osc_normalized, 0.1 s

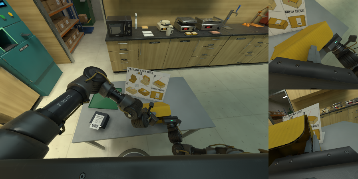R 469 -277 135, 100 3 0, 3 -100 -5, 2. L 398 -151 207, 48 -55 -68, -75 -66 0, 0. Base. Camera 126 -2 811, 64 -1 -77, -2 -100 0

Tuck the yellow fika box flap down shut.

[0.000, 0.000, 0.000, 0.000, 0.000, 0.000, 0.99, 0.016, 0.000, -0.016, 0.000, -0.004, 0.022, 0.99, 0.000, 0.000, 0.000]
